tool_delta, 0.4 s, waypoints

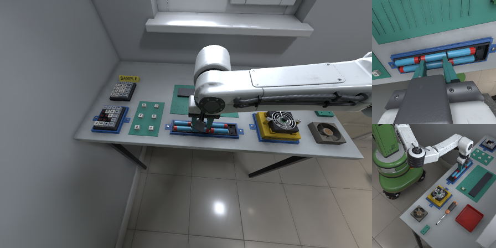R 56 390 239, 0 100 1, 100 0 -7, 42. Base. Camera 425, 0 85 52, 100 0 0

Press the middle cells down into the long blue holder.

R499500505500499500501 B500500500
